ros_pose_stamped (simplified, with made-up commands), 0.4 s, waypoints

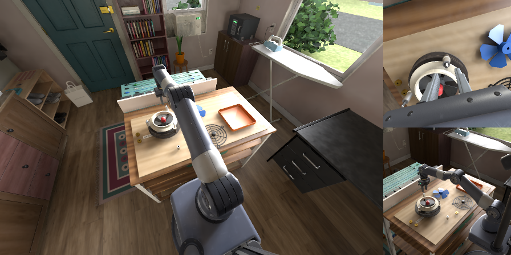R 728 34 193, -1 0 -100, 5 -100 0, 35. Base. Head -22 52. Camera 13 126 796, 57 -23 -79, -37 -93 0
pose: {position: {x: 0.7282, y: 0.0338, z: 0.1929}, orientation: {x: -1.000, y: -0.027, z: 0.006, w: 0.001}}
gripper: {position: 0.0350}
base: {forward: 0.0000, left: 0.0000, turn_left: 0.000}
head: {pan: -0.383, tilt: 0.907}

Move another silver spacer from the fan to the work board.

pose: {position: {x: 0.7376, y: 0.0333, z: 0.1937}, orientation: {x: -1.000, y: -0.027, z: 0.002, w: 0.001}}
head: {pan: -0.380, tilt: 0.904}
